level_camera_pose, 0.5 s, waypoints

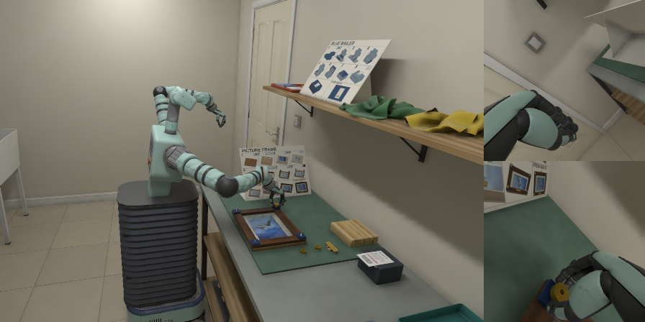R 216 739 1488, -1 100 -1, 97 1 23, 25, tips 12 21 104, 20 59 106, 5 58 105. L -117 479 2088, 1 100 0, -96 1 -27, 0, tips 12 -36 104, 20 -41 105, 6 -43 105. Base. Camera 1635, 2 33 95, 100 -5 0
R554685622499600499597501523025t500500500i500500500m500500500 L471620772501600500404501473000t500500500i500500500m500500500 B500500500

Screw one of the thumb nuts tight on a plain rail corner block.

R554685622500600500529501596025t500499500m500501500 Lt500497499i500501499m500502499
